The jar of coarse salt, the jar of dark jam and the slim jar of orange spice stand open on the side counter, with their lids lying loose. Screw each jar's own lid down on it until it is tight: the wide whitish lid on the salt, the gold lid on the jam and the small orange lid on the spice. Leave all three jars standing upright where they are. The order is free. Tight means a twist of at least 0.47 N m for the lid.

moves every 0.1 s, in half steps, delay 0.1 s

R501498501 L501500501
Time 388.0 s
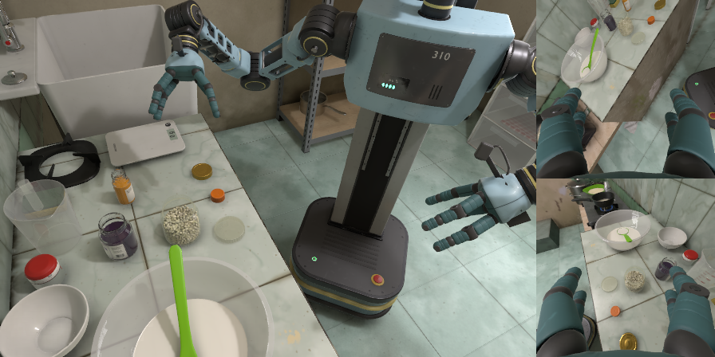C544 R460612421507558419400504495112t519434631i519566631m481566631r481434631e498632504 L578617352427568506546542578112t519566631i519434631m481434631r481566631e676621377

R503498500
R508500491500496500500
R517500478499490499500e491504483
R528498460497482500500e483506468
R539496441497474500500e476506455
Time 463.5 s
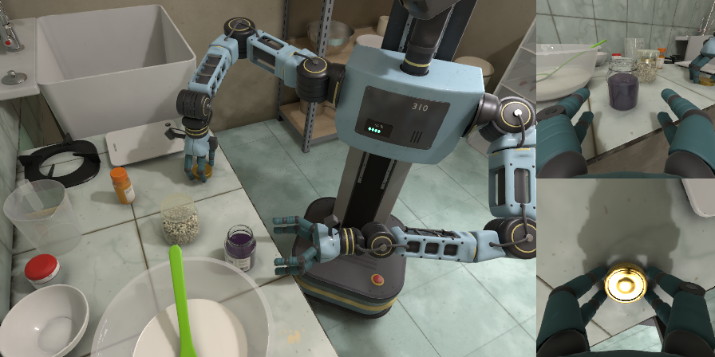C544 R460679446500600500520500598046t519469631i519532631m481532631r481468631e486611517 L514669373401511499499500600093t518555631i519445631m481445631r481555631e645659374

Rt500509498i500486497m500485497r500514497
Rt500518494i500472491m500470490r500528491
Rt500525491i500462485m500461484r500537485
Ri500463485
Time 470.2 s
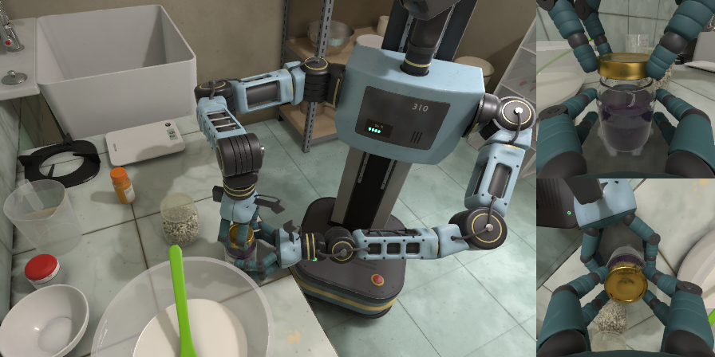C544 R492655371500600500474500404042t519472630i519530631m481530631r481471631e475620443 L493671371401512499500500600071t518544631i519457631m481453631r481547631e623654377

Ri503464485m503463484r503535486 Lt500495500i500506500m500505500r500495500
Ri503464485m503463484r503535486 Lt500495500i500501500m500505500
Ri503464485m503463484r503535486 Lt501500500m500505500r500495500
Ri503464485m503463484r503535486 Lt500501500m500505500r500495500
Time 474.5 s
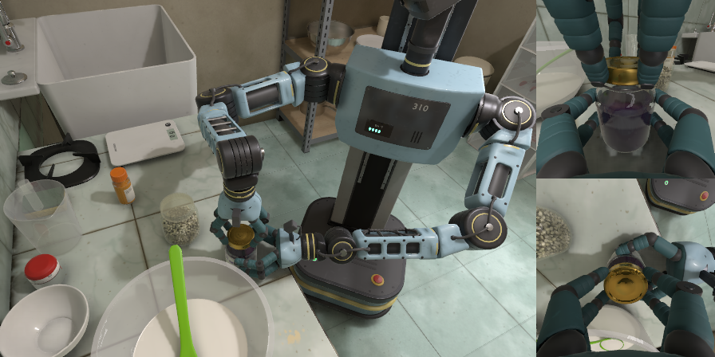C544 R492656371500600500598500478042t519471630i519529630m481530630r481470631e476624442 L493671371401512500500500600063t519539630i519459631m481460631r481539631e623654376

R500504500500546500500i503465486m503464485r503536486
Ri503465486m503464485r503535486
Ri503465486m503463485r503535486 L500498500500498500500
Ri503465486m503463485r503535486
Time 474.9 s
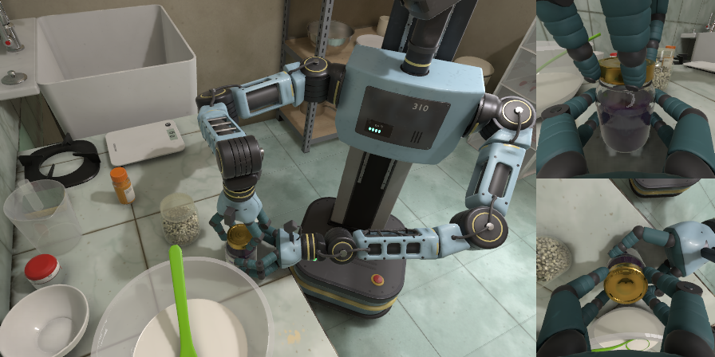C544 R492656371501600500592499460042t519471630i519529630m481530631r481470631e476625442 L493671371401512501501500600063t519539630i519459631m481460631r481539631e623653376

Ri503465486m503463485r503535486
Ri503465486m503464485r503535486
R501504501i503465486m503464485r503535486
R501504501499508501500i503465486m503463485r503535486
R501504501499514501500i503465486m503463485r503536486e499496501
R500504500500518500500i503465486m503463485r503536486
R500504500500518500500i503465486m503464485r503536486e497488503
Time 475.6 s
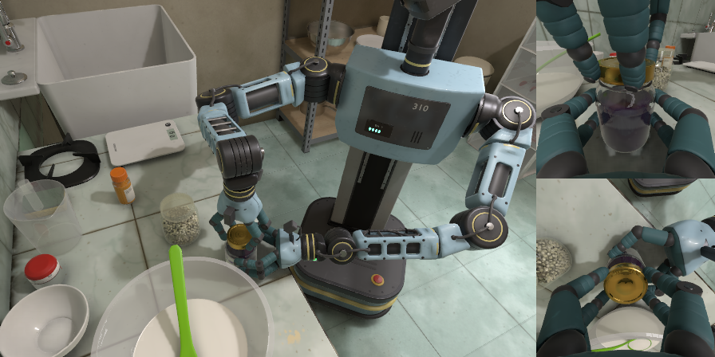C544 R492656371500600499590500457042t519471630i519529630m481530631r481470631e475624443 L493671371401512501501500600063t519539630i519459631m481460631r481539631e623653376

Ri503465486m503463484r503535486
Ri503465486m503463484r503535486
Ri503465486m503463484r503535486
Ri503465486m503463485r503535486
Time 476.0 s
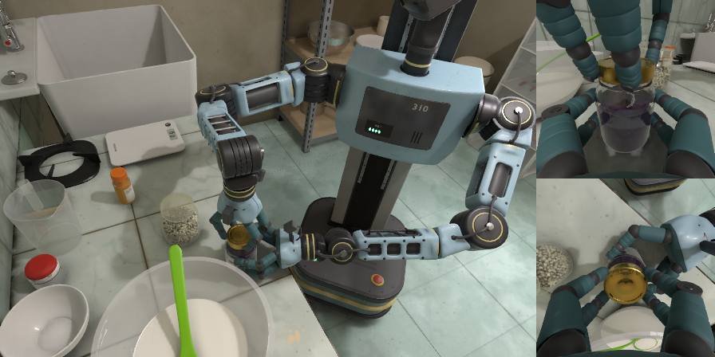C544 R492656371500600500588499453042t519471630i519529630m481530631r481470631e475623443 L493671371401512501501500600063t519539630i519459631m481460631r481539631e623653376

Ri503465486m503463485r503535486
Ri503465486m503463484r503535486
R500504500501508501500i503465486m503463484r503535486
R500504500501512501500i503465486m503463485r503535486
R500504500500516500500i503465486m503464485r503535486e499490501
R501504501500518500500i503465486m503463484r503535486
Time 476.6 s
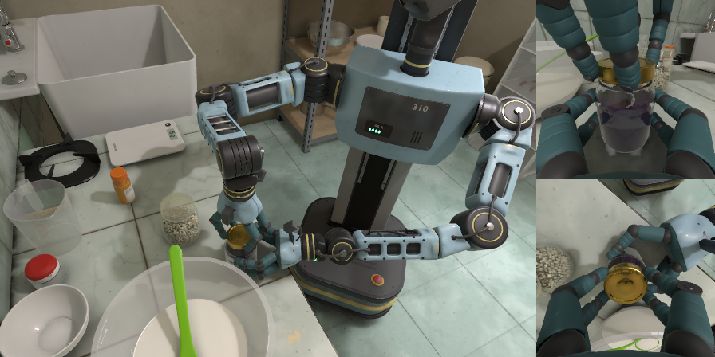C544 R492656371500600500587500450042t519471630i519529630m481530631r481470631e475622443 L493671371401512501501500600063t519539630i519459631m481460631r481539631e623653376

R501504501500516500500i503465486m503463484r503535486
Ri503465486m503463484r503535486
Ri503465486m503464485r503535486
Ri503465486m503464485r503535486
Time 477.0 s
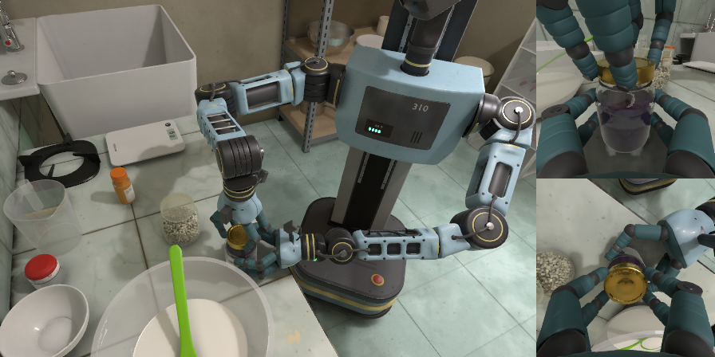C544 R492656371501600500584499445042t519471630i519529630m481530631r481470631e475621443 L493671371401512501501500600063t519539630i519459631m481460631r481539631e623653376

Ri503465486m503463484r503535486
Ri503465486m503463484r503535486
R500504500499506501500i503465486m503463484r504535486
R500504500499510501500i504465486m503464484r504535486
R500504500500514500500i504465486m503464484r504535486
R500504500501518501500i504465486m503463484r504535486
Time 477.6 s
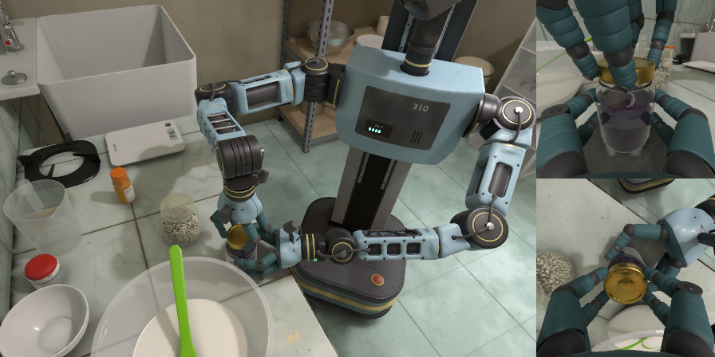C544 R492656371500600499582499443042t519471630i519529630m481530631r481470631e475621443 L493671371401512501501500600063t519539630i519459631m481460631r481539631e623653376

R500504500501518501500i504465486m503463484r504535486
Ri504465486m503463484r504535486
R501504501500512500500i504466486m503463484r504535486
Ri504466486m504463484r504535486
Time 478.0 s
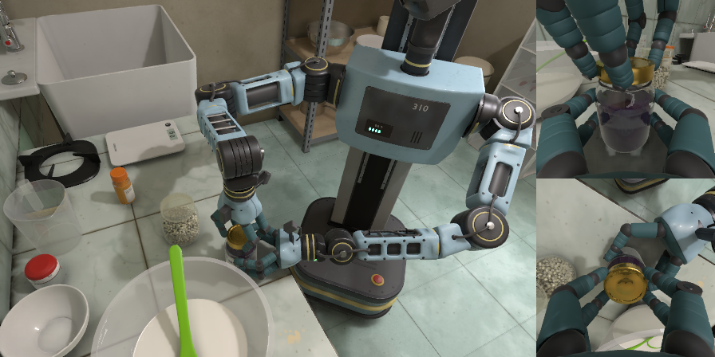C544 R492656371500600500579500439042t519471630i519529630m481530631r481470631e475621443 L493671371401512502502500600063t519538630i519459631m481460631r481539631e623652375

Ri504466486m504463484r504535486
Ri504466486m504463484r504535486
Ri504466486m504463484r504535486
R501498501500500500500i504466487m504463484r504535486
Ri504466487m504463484r504535486
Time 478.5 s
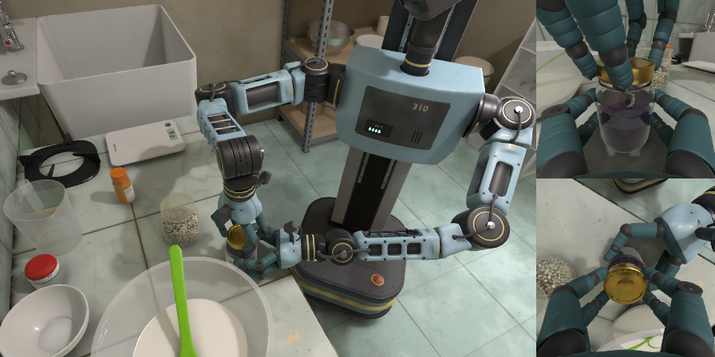C544 R492656371501600500580499439042t519471630i519529630m481530631r481470631e475621443 L493671371401512502502500600063t519538630i519459631m481460631r481539631e623652375

Ri504466487m504463484r504535486
Ri504466486m504463484r504536485
Rt499514497i502478494m502477493r502523494 Lt500485498i500526495m500526495r500477496
Rt500502499i500496499m500496499r500504499 Lt500497500i500504500m500504500r500496500
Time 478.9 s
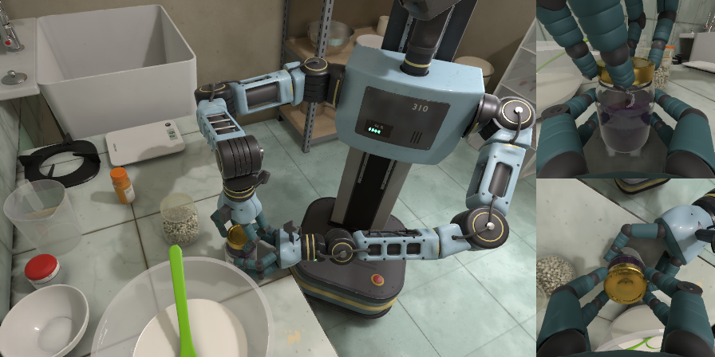C544 R492656371501600500580499441042t518471630i519529630m481530631r481470631e475621443 L493671371401512502502500600064t519539630i519459631m481460631r481539631e623653375

Rt500498500i500502500m500502500r500498500 Lt500502500i500498500m500498500r500502500
Rt500497500i500504500m500503500r500496500 Lt500503500i500496500m500496500r500503500
Rt500493500i500507500m500507500r500493500 Lt500508500i500493500m500493500r500508500
Rt500485500i500515500m500514500r500485500 Lt500517500i500484500m500484500r500517500
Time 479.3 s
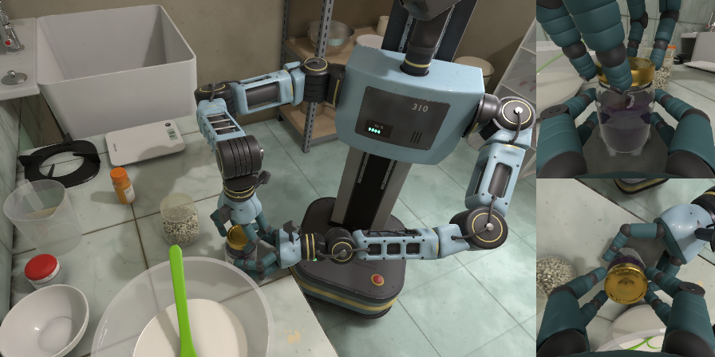C544 R492656371501600500579499439050t518467630i519533630m481534631r481466631e475621443 L493671371401512500500500600072t518543630i519455631m481456631r481543631e623654376

Rt500488500m500514500r500488500 Lt500513501i500489500m500489500r500513500
Ri500509500m500508500r500492500 Li500494500r500508500
Ri500503500m500502500 Lt500501500r500502500
Lt500499500
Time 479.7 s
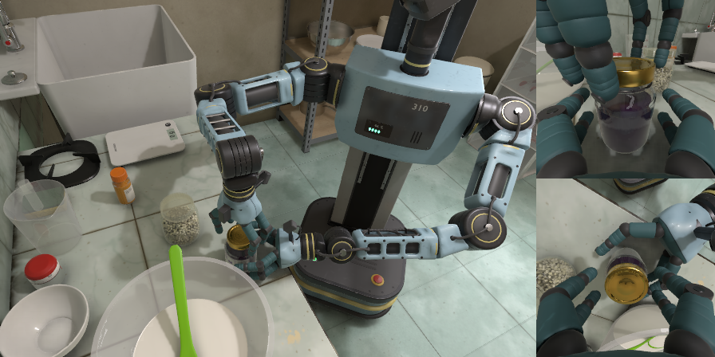C544 R492656371501600500579499439074t518455630i519545630m481546631r481455631e475621443 L493671371401512499499500600095t518556631i519445631m481445631r481555631e623654377

R503500500500488500500 L511498502
R500502500499450501500 L531496501
R500502500499412501500 L554494500
R500500500500384503500 L574492502
R500500500501372501500 L581490503
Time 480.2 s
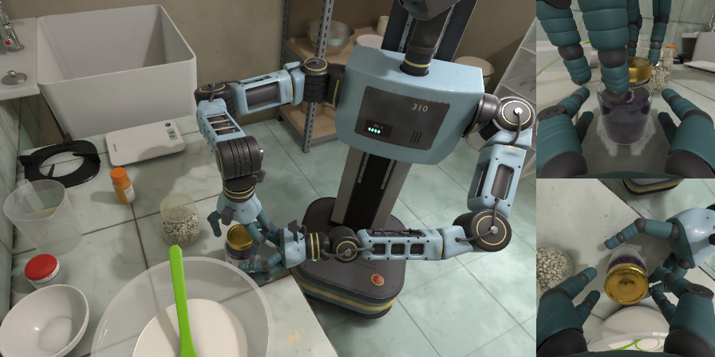C544 R492657371500600500594499466074t518455630i519545630m481546631r481455631e475621443 L498671371401512499499500600094t518555631i519445631m481445631r481555631e630656375

R500498500500368500500 L581490503
R500498500499368501500 L570492503
R500496500497368506500 L544494502
R500496497495372514500 L523496502
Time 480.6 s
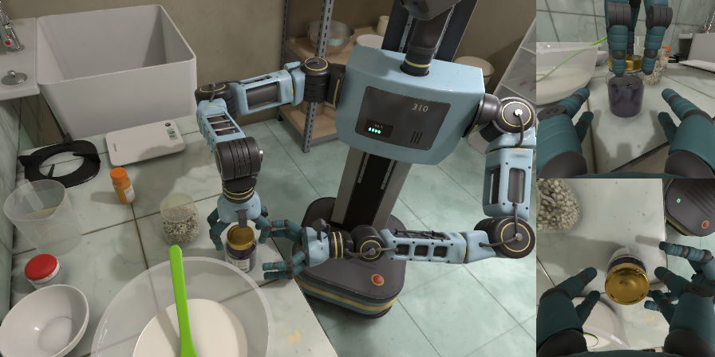C544 R492657371500600500592500539074t518455630i519545630m481546631r481455631e475621443 L510670371401512499499500600094t518555631i519445631m481445631r481555631e642658374

R500496497494378524500
R497496497493382534500
R499494499494384540500
R499494499498386544500
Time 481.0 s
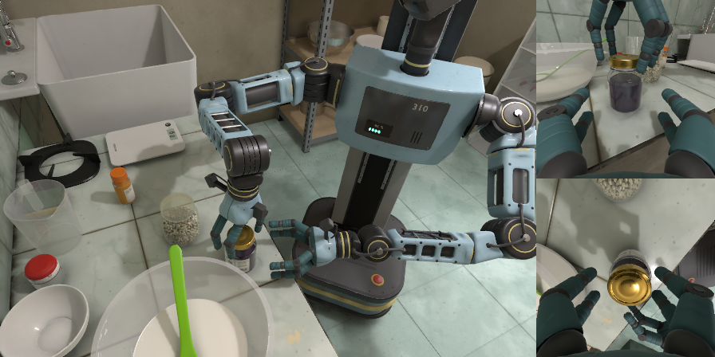C544 R491656370488599493544512589074t518455630i519545630m481546631r481455631e474620445 L512669371401512499499500600094t518555631i519445631m481445631r481555631e643658374

R499494499504388547500
R497494497508390551500
R497496497514392553500e493486510
R499496499514406550500
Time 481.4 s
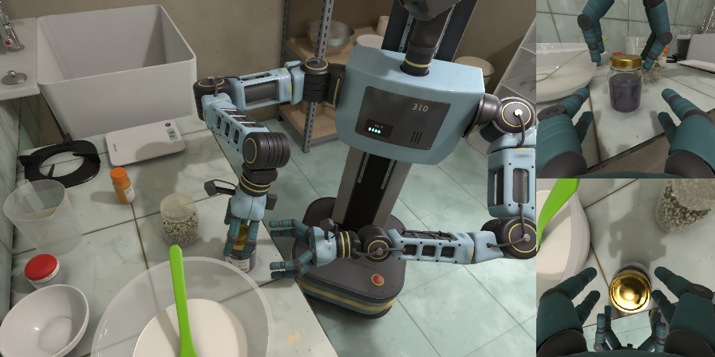C544 R490655369470594481478513597074t518455630i519545630m481546631r481455631e473619447 L512669371401512499499500600094t518555631i519445631m481445631r481555631e643658373

R500496500512438535500
hold
hold
hold
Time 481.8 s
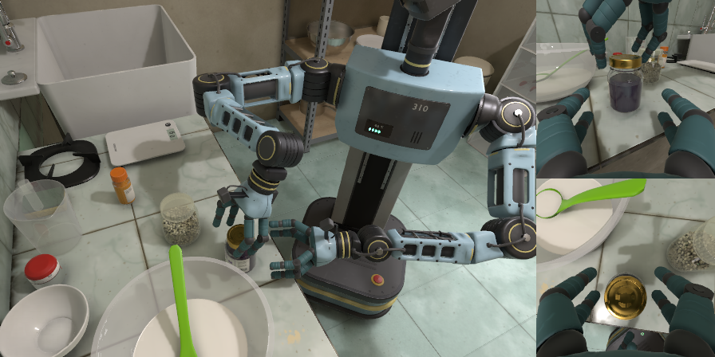C544 R489655369461588474445500584074t518455630i519545630m481546631r481455631e473618448 L512669371401512499499500600094t518555631i519445631m481445631r481555631e643658373

hold
Rt500505500i500495500m500496500r500504500
Rt500513500i500487500m500487500r500513500
Rt500513500i500487500
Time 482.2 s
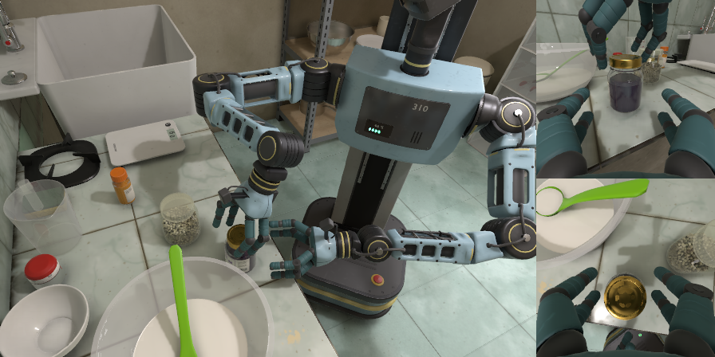C544 R489655369461588474445499583065t518460631i519541631m481542631r481458631e473618448 L512669371401512499499500600094t518555631i519445631m481445631r481555631e643658373

Rt500513500i500487500m500488500r500512500
Rt500511500i500488500m500497500r500499500
Rt500502500i500495500m500492499r500508499
Rt500508498i500485497m500479496r500521496
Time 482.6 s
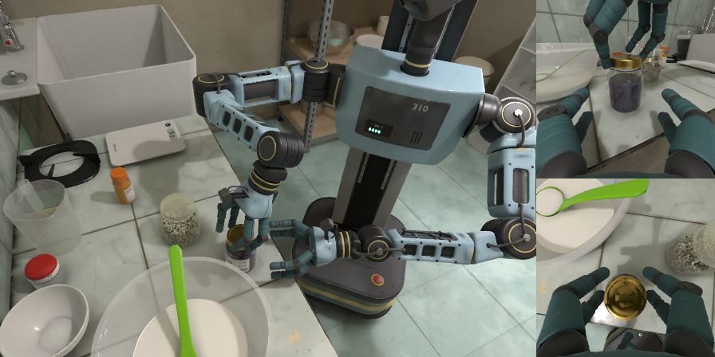C544 R489655369461588475445499583038t518474631i519528631m481536631r481463631e473618448 L512669371401512499499500600094t518555631i519445631m481445631r481555631e643658373

Rt500515495i500474491m500466490r500535490
Rt500518494i500471488m500461487r500540487
Ri500480491
Rt500503499i500495498m500464488r500537488
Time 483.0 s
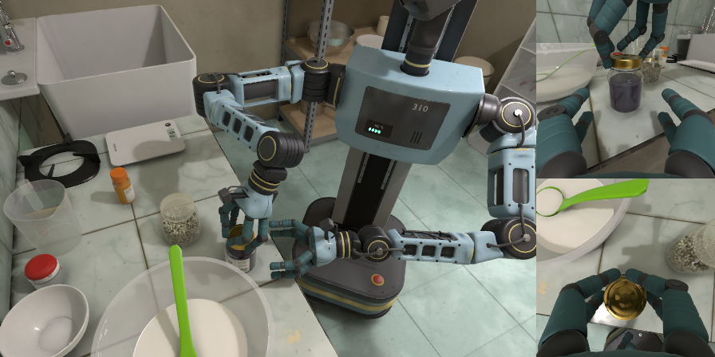C544 R489655369461588475445499583000t518489625i519502622m481534631r481465631e473618448 L512669371401512499499500600094t518555631i519445631m481445631r481555631e643658373

Rt500497502i500505504m500468491r500532491
Rt500491503i500514506m500478495r500522495
R503496503t500487504i500518507m500485498r500516498
R503494503t500495501i500508502m500477495r500523495
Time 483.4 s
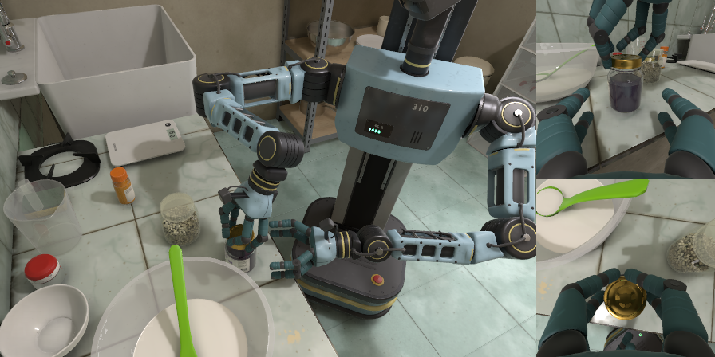C544 R489655369461588475445499583015t518481628i519512627m481535631r481464631e473618448 L512669371401512499499500600094t518555631i519445631m481445631r481555631e643658373

Rt500502499i500498499m500474494r500527494
R503494503t500512495i500484492m500464488r500537488
Rt500511496i500484493m500462487r500539487
Rt500507498i500489495r500538487
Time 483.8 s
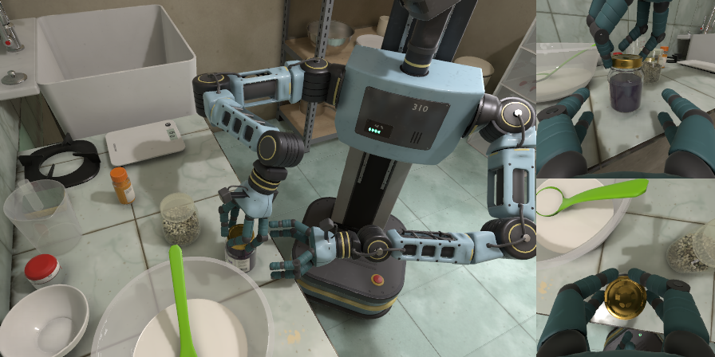C544 R489655369461588475445499583000t518488625i519505623m481535631r481465631e473618449 L512669371401512499499500600094t518555631i519445631m481445631r481555631e643658373

Rt500499501i500500501m500466489r500535489
Rt500495502i500506503m500470491r500530491
R504488501t500492503i500512505m500476495r500524495
R503468503t500493502m500477495r500523495
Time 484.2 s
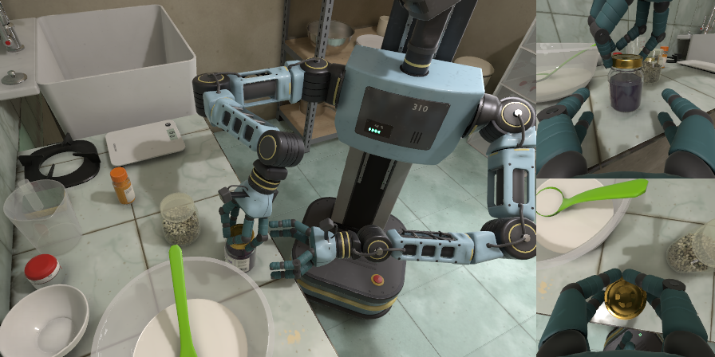C544 R489654369461588474445499583006t518485627i519507625m481535631r481465631e473618448 L512669371401512499499500600094t518555631i519445631m481445631r481555631e643658373

R496440502i500507502
R480412504t500502499i500497498m500471492r500529492
R463394505500498500500t500508497i500489495m500465489r500535489
R449384508t500509497i500487494m500462487r500538487
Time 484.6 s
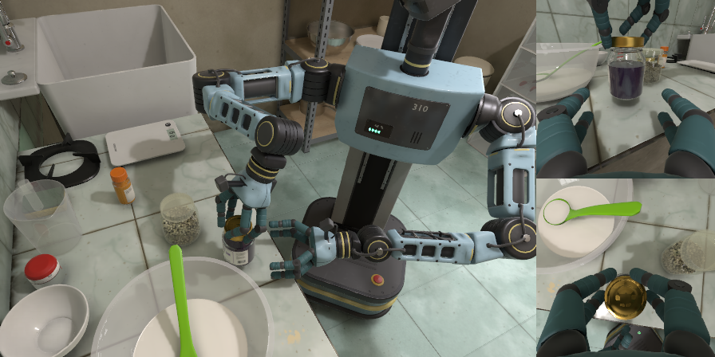C544 R486643369461588474444499583009t518484627i519510625m481535631r481465631e473614449 L512669371401512499499500600094t518555631i519445631m481445631r481555631e643658373

R438380509500496500500t500506498i500491496m500463487r500537487
R426384511t500499500i500500501m500466489r500534489
R414396512499496501500t500495502i500507504m500471492r500530492
R399414514499496501500t500494502i500509504m500474493r500526493
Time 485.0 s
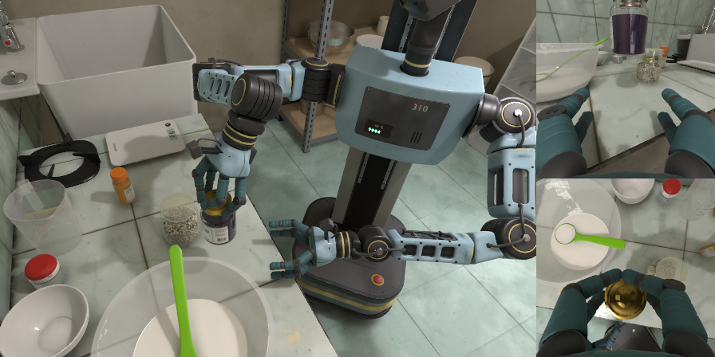C544 R474624371462588473443500582001t518487626i519505624m481535631r481465631e473608451 L512669371401512499499500600094t518555631i519445631m481445631r481555631e643658373

R385436515t500494502i500509503m500476494r500524494
R375460516500498500500t500497501i500505501m500475494r500525494
R371482515499496501500t500502500i500497499m500470492r500530492
R371506515t500506498i500491496m500466489r500535489
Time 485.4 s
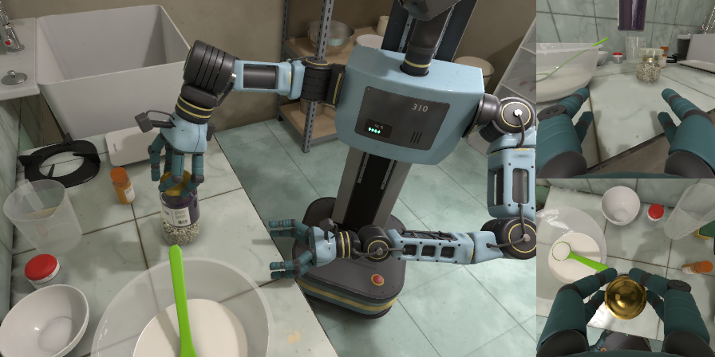C544 R454617373463589473441500581013t518482628i519512626m481535631r481465631e472607454 L512669371401512499499500600094t518555631i519445631m481445631r481555631e643658373

R375530516t500507497i500490495m500464488r500536488
R383556516500498503500t500503498i500495498m500466489r500534489
R396578514500496503500t500498500i500503501m500469491r500531491
R411596512t500495502i500508504m500473493r500527493
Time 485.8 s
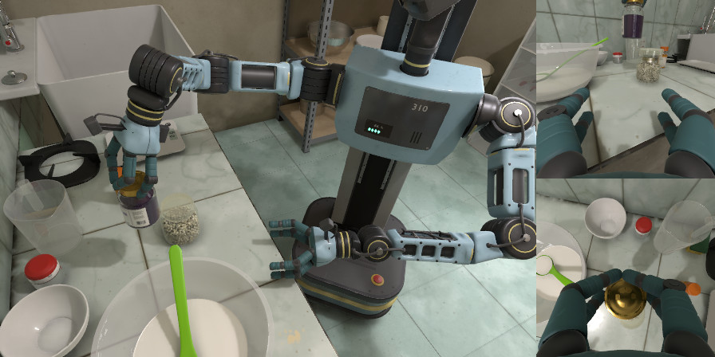C544 R434625375463589472440500580001t518487625i519504623m481535631r481465631e471610457 L512669371401512499499500600094t518555631i519445631m481445631r481555631e643658373

R426606511499496501500t500494503i500508504m500474494r500526494
R435612509t500498501i500503501m500472492r500528492
R447608508499498501500t500503499i500496498m500468490r500532490
R466594507t500505498i500494497m500467490r500533490
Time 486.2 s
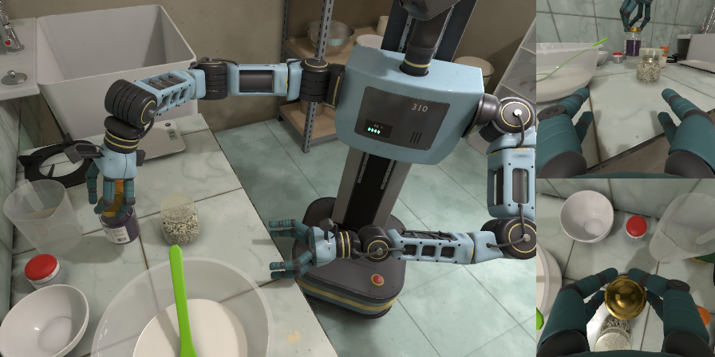C544 R421643376463588471438500579009t518484627i519510625m481535631r481465631e470615461 L512669371401512499499500600094t518555631i519445631m481445631r481555631e643658373

R482576505
R494552503t500501500i500499500m500468491r500532491
R501532501t500497501i500503502m500471492r500529492
Rt500496502i500506503m500473493r500527493
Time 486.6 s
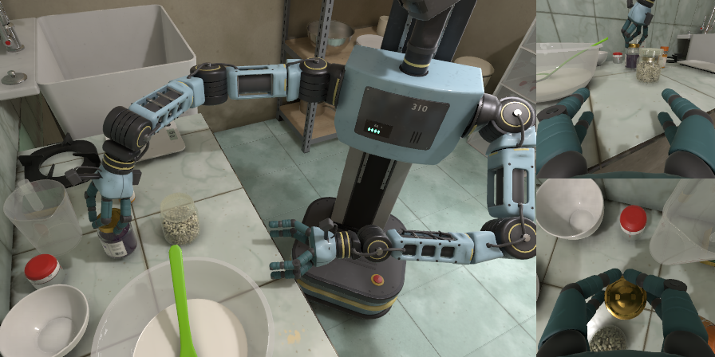C544 R418654377463588471438500578003t518487626i519506624m481535631r481465631e469618462 L512669371401512499499500600094t518555631i519445631m481445631r481555631e643658373

Rt500495502i500506503m500475494r500525494
Rt500497501i500504501
Rt500500499i500500499m500473493r500527493
Rt500503499i500496498m500470492r500530492
Rt500505498i500493497m500467490r500533490
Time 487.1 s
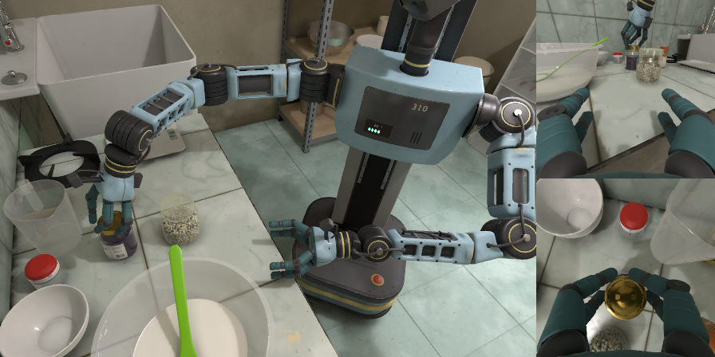C544 R419655377463588471438500578011t518483627i519511626m481535631r481465631e469619462 L512669371401512499499500600094t518555631i519445631m481445631r481555631e643658373

Rm500466489r500534489
Rt500501499i500498499m500468490r500532490
R503496503t500487505i500514506m500483498r500517498
Rt500471506i500539509m500508502r500492502
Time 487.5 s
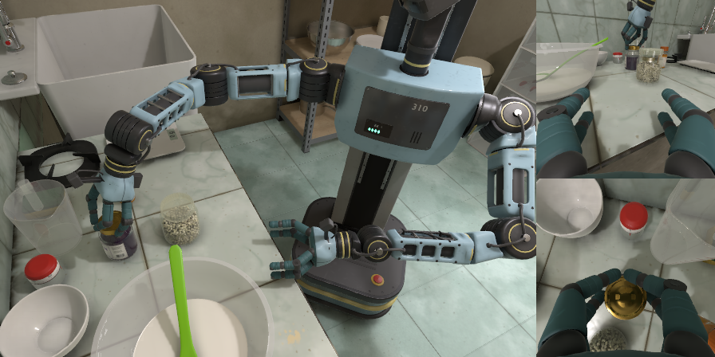C544 R419655377463588471438500578003t518486626i519506624m481535631r481465631e469619462 L512670371401512499499500600094t518555631i519445631m481445631r481555631e643658373

Rt500459504i500550506m500522500r500478500
Rm500525499r500476499
Rt500482499i500523498m500519498
Rt500493499m500508499r500492499
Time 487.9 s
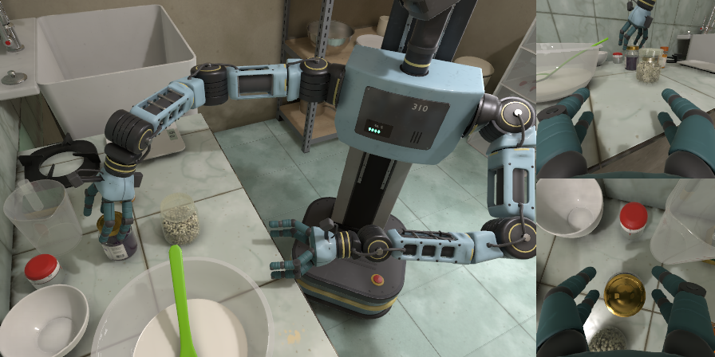C544 R419654377463588471438500578089t518446632i519552632m481554632r481446632e469619462 L512669371401512499499500600094t518555631i519445631m481445631r481555631e643658373

Rr500498499
R504492501r500501500e500492497 L507494501e499498499
R504472501m500499500 L523484502e519492493
R510446507 L544468505
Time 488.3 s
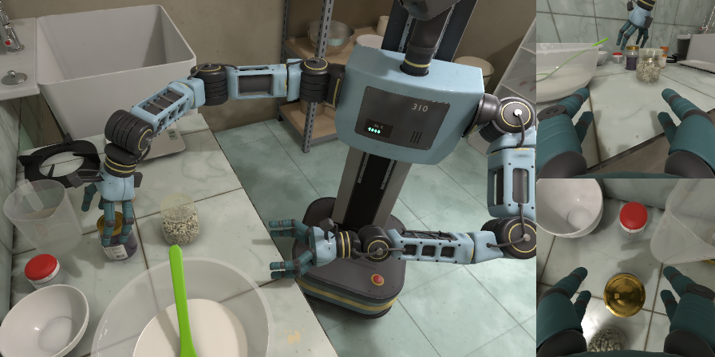C544 R419654377463588471438500578099t518442631i519557631m481559631r481442631e469618462 L512669371401512499499500600094t518555631i519445631m481445631r481555631e644657373

R525422520499500501500 L567452506
R543408533497500503500 L581442506
R556402545 L580444507
R561404549497500503500 L565452505
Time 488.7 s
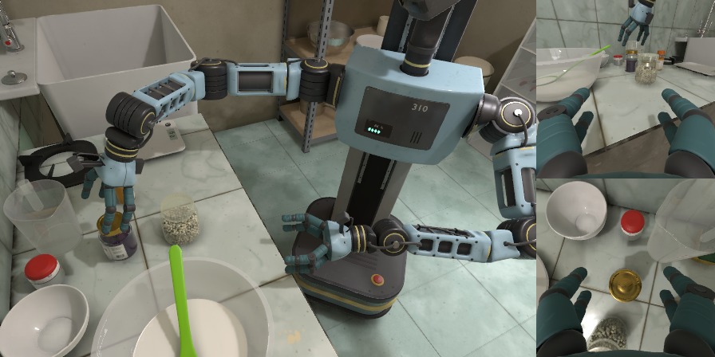C544 R423642380462587470438500578099t518442631i519557631m481558631r481442631e469615467 L523662372401512499499500600094t518555631i519445631m481445631r481555631e656654371

R558418547 L541470505
R547436537500500503500
R530460524
hold
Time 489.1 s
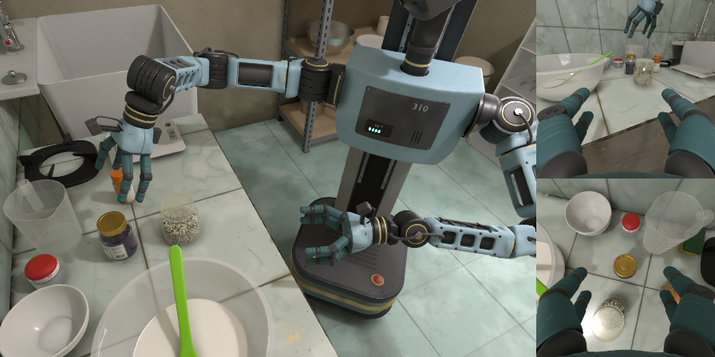C544 R431629387460586469438500578099t518442631i519557631m481558631r481442631e469613472 L529657372401512499499500600094t518555631i519445631m481445631r481555631e660652371

L501498501
hold
hold
hold
